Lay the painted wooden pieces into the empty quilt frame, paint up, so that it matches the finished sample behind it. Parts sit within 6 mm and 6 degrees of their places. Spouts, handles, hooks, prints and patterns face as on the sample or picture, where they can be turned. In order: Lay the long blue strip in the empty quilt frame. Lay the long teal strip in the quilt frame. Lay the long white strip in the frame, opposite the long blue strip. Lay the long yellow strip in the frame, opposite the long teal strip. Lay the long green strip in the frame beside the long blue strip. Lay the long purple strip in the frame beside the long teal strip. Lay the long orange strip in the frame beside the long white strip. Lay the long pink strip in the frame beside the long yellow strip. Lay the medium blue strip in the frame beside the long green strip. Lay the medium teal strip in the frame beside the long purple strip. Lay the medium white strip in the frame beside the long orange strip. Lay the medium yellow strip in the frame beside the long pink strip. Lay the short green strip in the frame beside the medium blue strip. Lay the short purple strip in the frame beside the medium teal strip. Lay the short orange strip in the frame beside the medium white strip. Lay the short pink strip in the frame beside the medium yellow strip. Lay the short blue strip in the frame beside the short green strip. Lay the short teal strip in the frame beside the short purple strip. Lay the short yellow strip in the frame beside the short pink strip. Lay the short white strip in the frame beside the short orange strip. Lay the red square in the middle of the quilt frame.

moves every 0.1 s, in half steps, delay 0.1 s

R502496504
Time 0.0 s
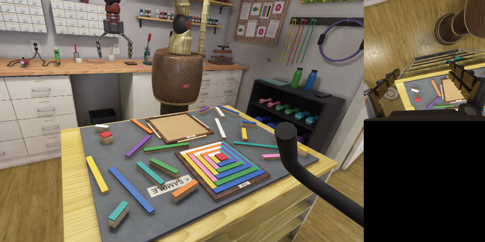C526 R418539510500600501593499536132e467397568

B501497500
B505489500
R500498500 B511478500
B516467500
B520458500
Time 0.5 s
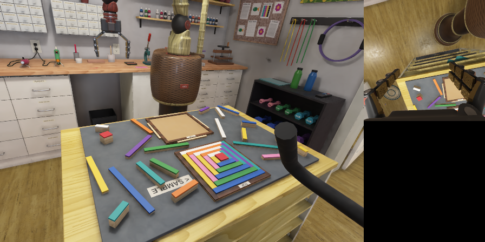C526 R414538506500600500593500536132e464397564

B524450500
B527444499
B528441499
B528440500
B528441500
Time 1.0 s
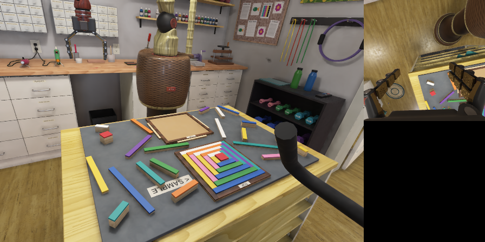C526 R391539483501600501594499535132e443397543

B527444500
B524449500
B520457500
B516466499
B511477499
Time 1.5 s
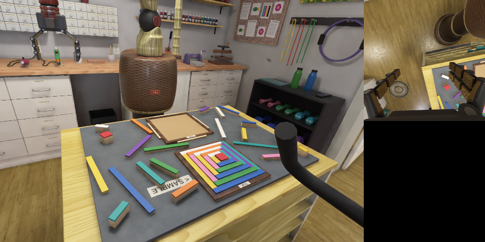C526 R371539462501600501594499535132e422396521

B506488500
hold
hold
hold
R496500499
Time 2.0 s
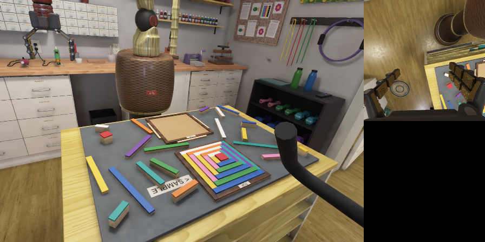C526 R368539459500600501594500535132e418396516

hold
hold
hold
hold
R502498504
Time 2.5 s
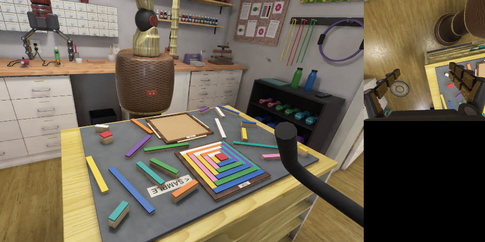C526 R367539458501600501594499535132e417397516

R500506503e497514494
R500520503e497528494
R503536503e497540494
R501548501e494546492
R503548503e494548492
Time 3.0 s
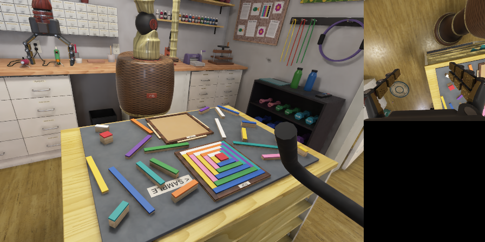C526 R368545458501600501594499535132e417401515

R502540504e496544496
R502534504e499542499
R502538504e497544497
R502540504e497546494
R501538501e498544496
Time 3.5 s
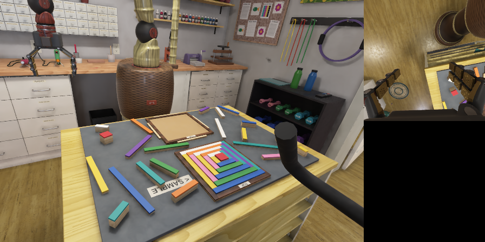C526 R368557459501600501594499535132e416413515

R501536501e497544497
R500532503e499542499
R500522503e503536503
hold
hold
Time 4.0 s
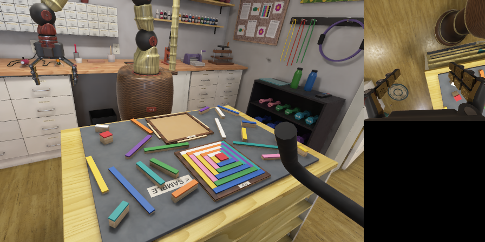C526 R367566458500600501594499535132e417423515

hold
hold
hold
R508500497500500500460
R519502488500498500460
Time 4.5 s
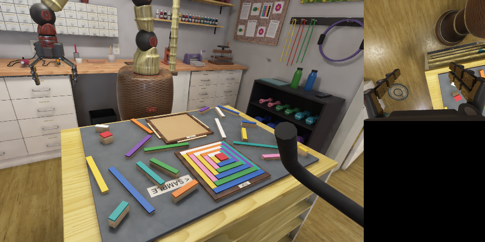C526 R368566458500600501594499535132e417424516

R537506469500496500460
R554510452500494500500
R573516431500490500500
R587518417499488499460
R595520411497488500460
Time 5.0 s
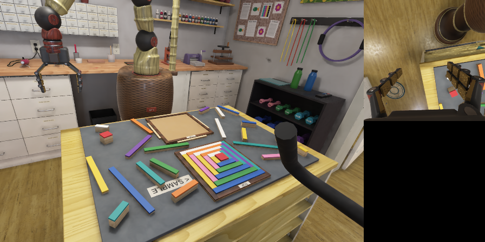C526 R381569446500600502591499541120e420425509

R596520409497488500460
R599520409499488499460
R599522409497488497460
R598522408497488497460
R598520408499490499461
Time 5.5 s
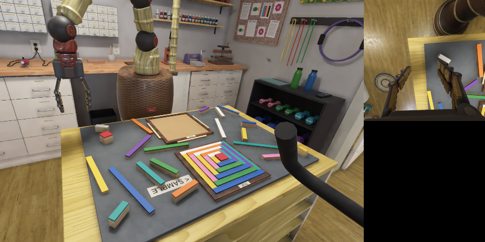C526 R406576421500600502587500550075e429432494

R598520408499490499500
R598522408496488499500
R598520408496488499500
R598520408499488499500
R599520406499488499500
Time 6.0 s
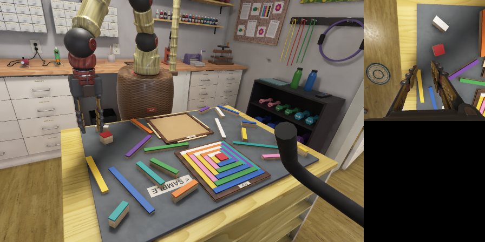C526 R432582396499600501581500558040e440443477

R598522408497488497500
R598520408496488499500
R596520409497488500500
R596518409497488500500
R591518412497490497500
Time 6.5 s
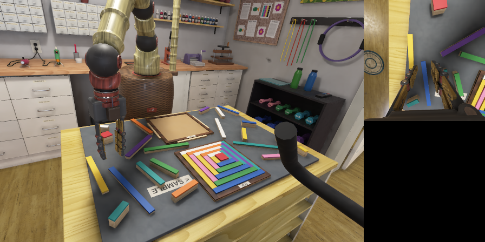C526 R458589372499600502574500567040e453460461

R580516424497490497500
R563512441499492499500
R541506462
R522500480496498499500
R508496494
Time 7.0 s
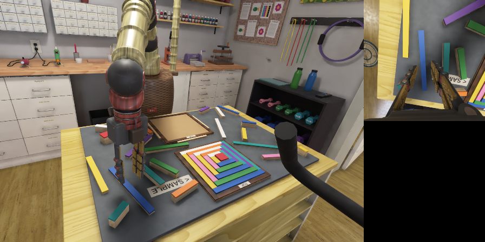C526 R475594355499600502570499571040e463479451

R501496501
hold
R499498501
hold
hold
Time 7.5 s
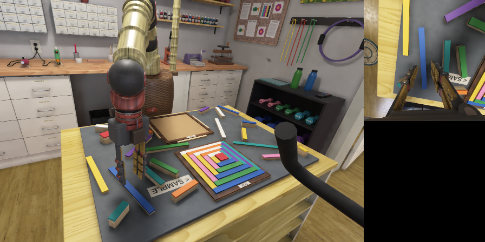C526 R475594354500600500570500572040e463480451

R499494504
R500492506
R500492506
hold
hold
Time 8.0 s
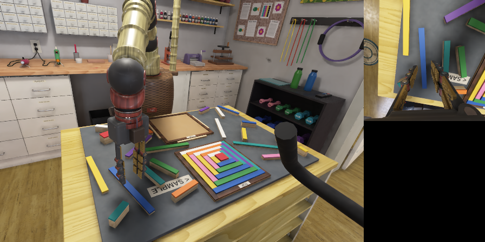C526 R475593355500600500570500572040e463479451

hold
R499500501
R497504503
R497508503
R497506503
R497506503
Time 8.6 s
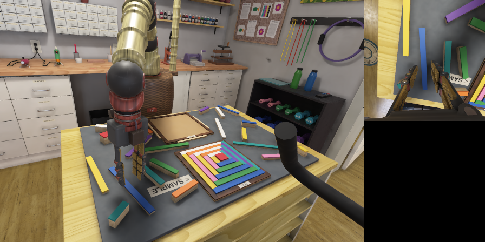C526 R475595354500600500570500572040e463481451

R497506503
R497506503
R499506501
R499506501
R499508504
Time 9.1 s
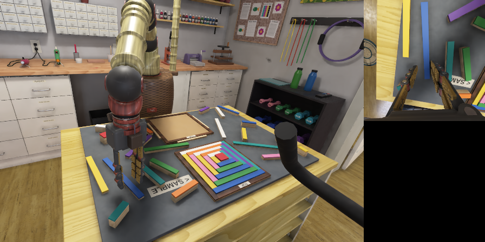C526 R474597354500600500570500572040e462482450

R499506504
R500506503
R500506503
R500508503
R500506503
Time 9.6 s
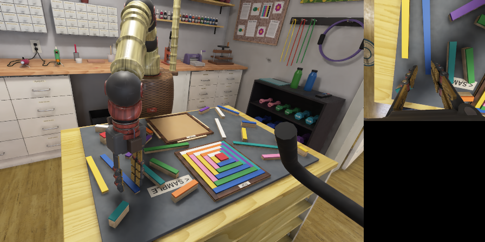C526 R473600354500600500570500572040e462484449

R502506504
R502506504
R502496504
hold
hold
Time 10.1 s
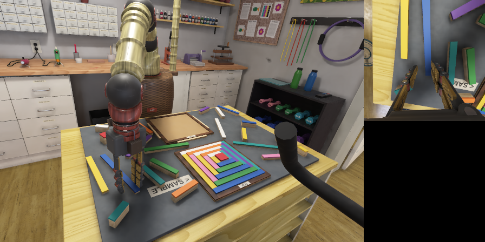C526 R474601354500600500570500572040e462485449

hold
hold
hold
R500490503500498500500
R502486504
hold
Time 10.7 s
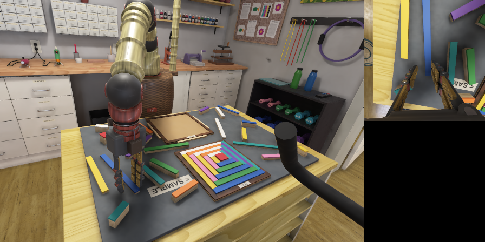C526 R473601354500600500569500572040e462485449

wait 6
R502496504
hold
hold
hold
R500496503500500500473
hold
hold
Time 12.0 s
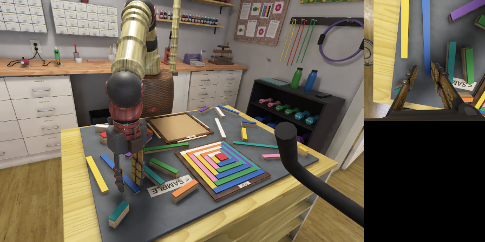C526 R474600354500600500569500572040e463484449

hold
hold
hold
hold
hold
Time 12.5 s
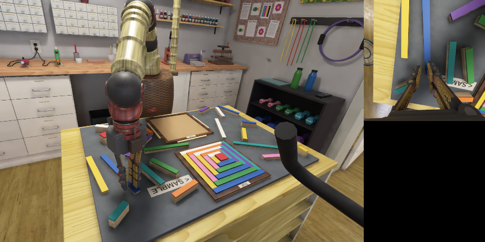C526 R474600354500600501569500572014e462484449

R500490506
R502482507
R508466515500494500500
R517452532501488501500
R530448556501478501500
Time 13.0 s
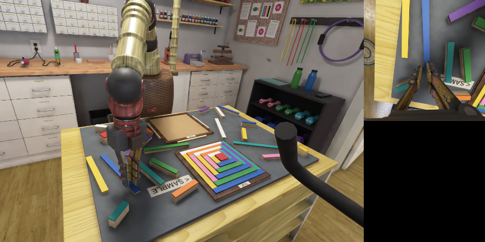C526 R474597355500600501568499573013e463481450

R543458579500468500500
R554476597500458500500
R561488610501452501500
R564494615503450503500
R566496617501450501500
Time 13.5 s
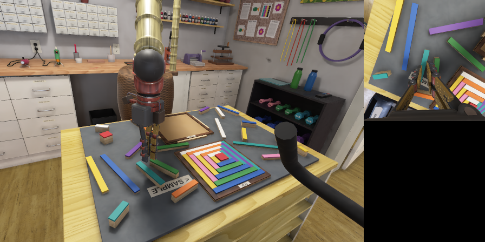C526 R486589376499600500542500591013e469461463

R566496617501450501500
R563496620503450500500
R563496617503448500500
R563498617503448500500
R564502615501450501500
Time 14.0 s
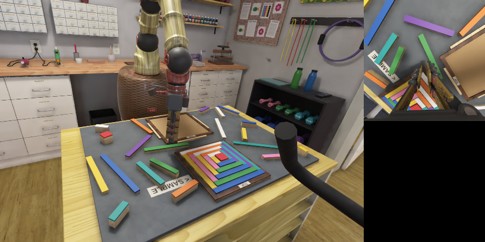C526 R503589407498600500497500600013e478446479

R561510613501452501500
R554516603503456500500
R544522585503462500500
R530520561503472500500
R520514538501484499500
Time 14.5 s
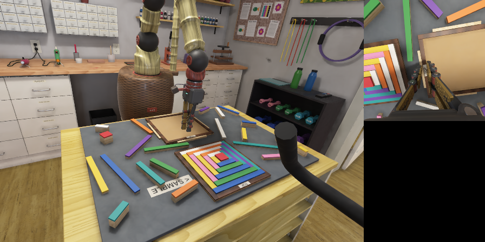C526 R518592435497600499456499590013e487440492

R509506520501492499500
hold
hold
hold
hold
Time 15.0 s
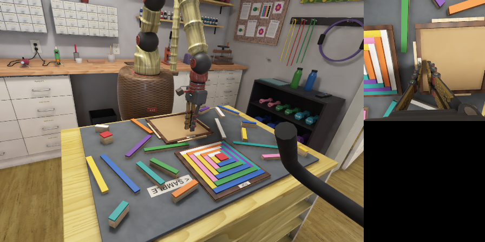C526 R521595440497600499449499586013e489441494

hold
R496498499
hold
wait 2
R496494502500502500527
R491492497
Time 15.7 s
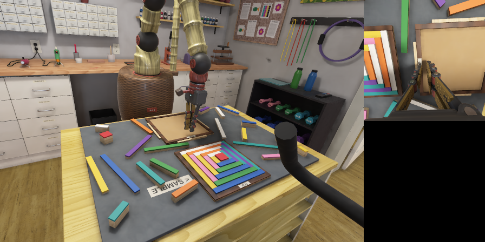C526 R521595439497600500449499586013e489441493

R481490485500508500500
R471490470499516499500
R455490452500528497500
R437492435501536499500
R423494419500544500500
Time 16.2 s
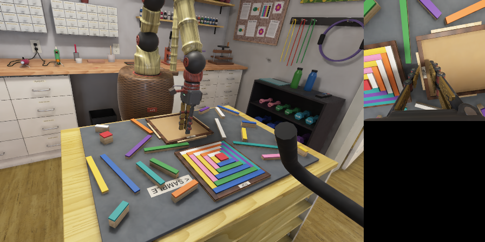C526 R514593432498600500463499593033e485441491

R418496409499550499500
R414498408499552499500
R411496408500552500500
R412496407499552501500
R412496407497552500500
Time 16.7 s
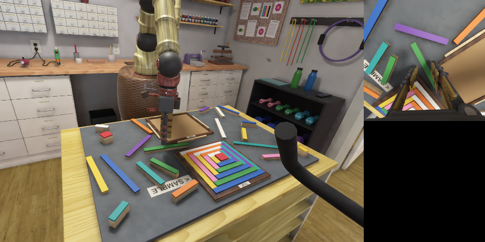C526 R492593407499600502508498600040e474447478

R414498408497552500500
R414498408497552500500
R418504409497550500500
R421508415497548500500
R433512429499540501500
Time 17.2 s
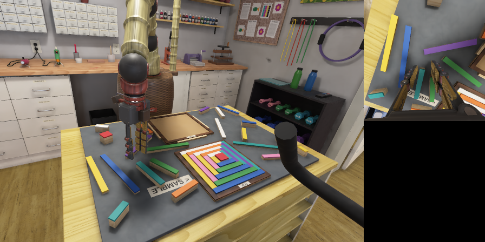C526 R470594382500600501552499585040e462457465

R449514444499532501500
R468510464497520500500
R482504481497512500500
hold
hold
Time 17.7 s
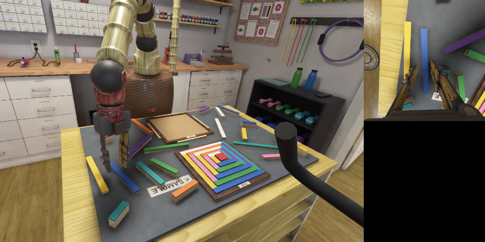C526 R459598371501600501570499572040e455467458

hold
R500498503499500501500
hold
R501500501
R503504503
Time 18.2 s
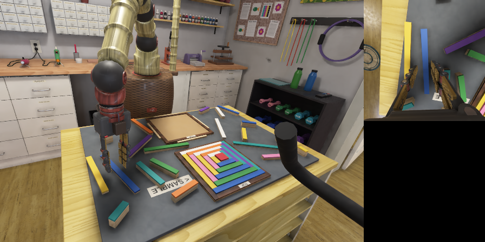C526 R459598371500600500570500572040e455468458

R503508503
R503508503
R503508503
R502508504
R500508503
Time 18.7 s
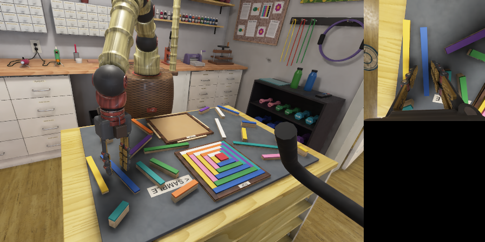C526 R460601371500600501570500572040e455469457

R500506503
R501508501
R501508501
R502508504
R502506504
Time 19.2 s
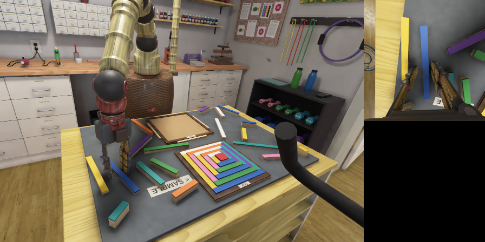C526 R460604370500600500570500572040e455471456

R502496504
hold
R500496503
hold
hold
hold
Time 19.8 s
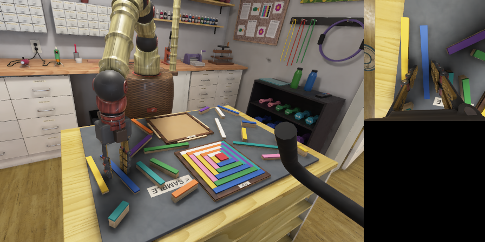C526 R460604370500600500570500572040e455471456

R502492504
R503488506499498501500
hold
hold
hold
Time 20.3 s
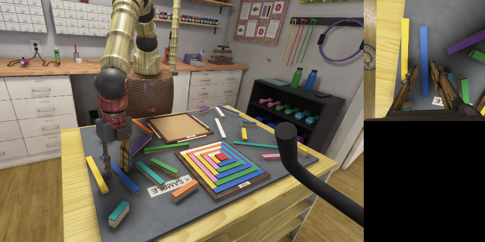C526 R460603371499600500569500572040e456470457

hold
hold
hold
R503494506
hold
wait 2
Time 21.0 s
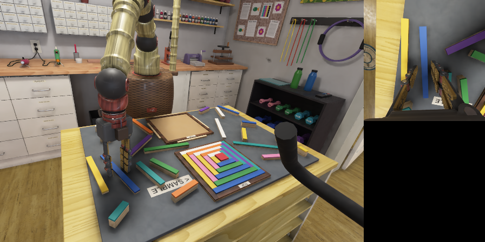C526 R460602371499600500569500572040e456470457

R501496501500500500473
hold
hold
hold
hold
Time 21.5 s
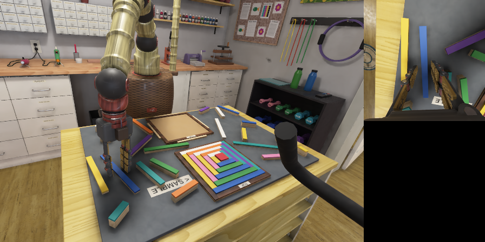C526 R460603371499600500569500572039e456470457

hold
hold
hold
hold
hold
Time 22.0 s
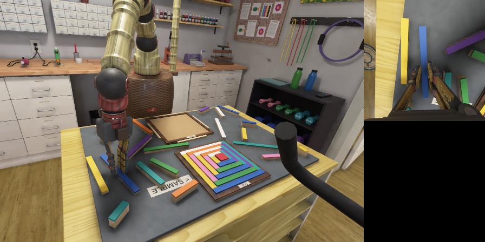C526 R460602371499600500569500572018e456470457

R500494503500500500494
R502488504
R504476507500498500500
R515458519500492500500
R528446535500484500500
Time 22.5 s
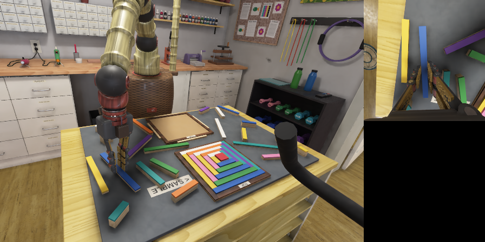C526 R461600372500600500568500573018e456469457

R546452554500474500500
R559466569500464500500
R573484583501456501500
R582492591501450501500
R584498598501448501500
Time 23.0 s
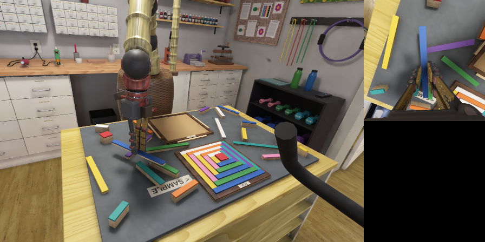C526 R475591388499600499543501590018e462455468

R584494598501448501500
R582494596503448500500
R582496596503448500500
R582496596501448499500
R582498596500450500500
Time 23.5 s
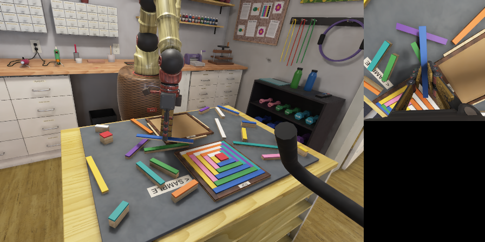C526 R497591413498600499496501600018e474445481

R581504592500450500500
R576512588503452500500
R565518574501460499500
R549522559501468499500
R529518539501480499500
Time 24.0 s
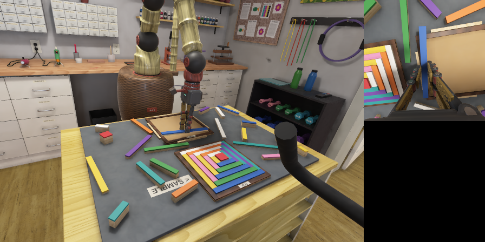C526 R517594436498600498456501590018e485441492

R516508521501490499500
R506502508501496499500
hold
hold
hold
hold
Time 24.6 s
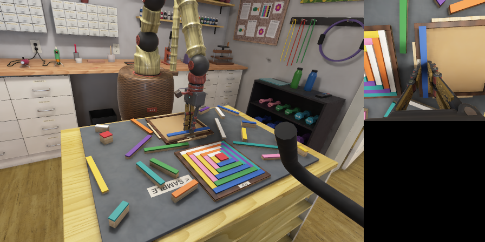C526 R520597440498600499449500586018e489442493

hold
R494496500
hold
hold
R497498500
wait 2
R497494503
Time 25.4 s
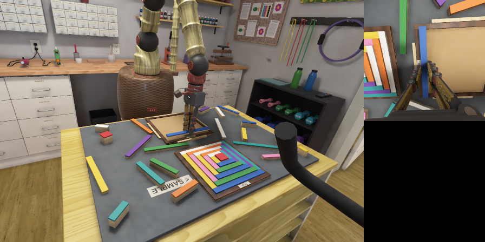C526 R520597439498600499449500586018e488442493

R497490503
R497490503
R497492506499498501500
R497500506
R499506504
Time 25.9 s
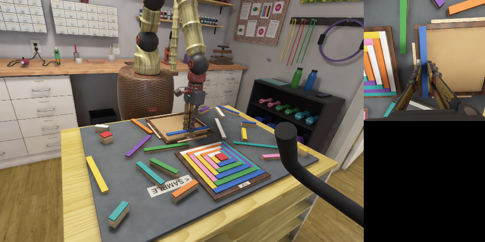C526 R520596440498600498449500586018e488441494

hold
hold
R496496502
hold
hold
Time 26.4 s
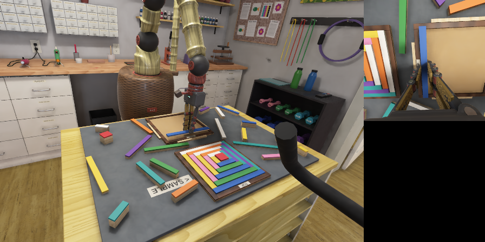C526 R520597440497600498449500586018e489442494

hold
R499508501
R499516501
R500512503
R503502503
R502500504501500496500
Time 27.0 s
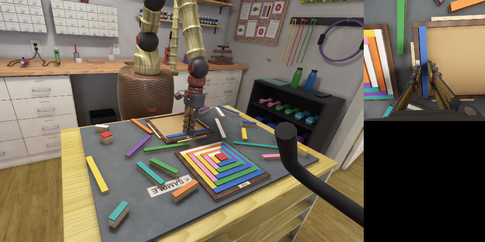C526 R520600440497600498449500586018e490443492

R499502501503500494500
R497502497501500496500
R498500493
R500498494
R499500499
